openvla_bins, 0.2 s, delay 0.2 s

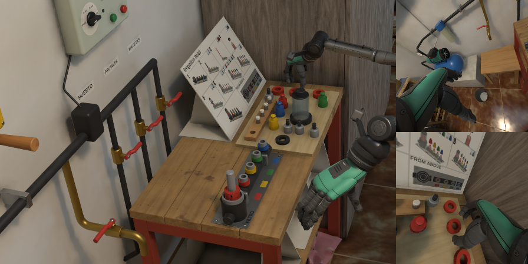R 354 -176 2334, 9 84 54, -49 -44 75, 53, tips 15 12 125, 24 81 125, 6 81 126, -10 40 66, -22 39 59. L 276 167 1345, 12 84 54, 98 -18 7, 96, tips 15 12 123, 21 -106 124, 4 -106 125, -13 -107 122, -28 -104 102. Base. Camera 1970, -11 -83 -54

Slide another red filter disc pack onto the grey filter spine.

129 131 130 128 128 128 142 128 128 128 128 128 128 128 128 128 128 128 128 128 128 128 128 128 128 128 128 128 255 128 128 128 128 128 128 128 128 128 128 128 128 128 128 128 128 128 128
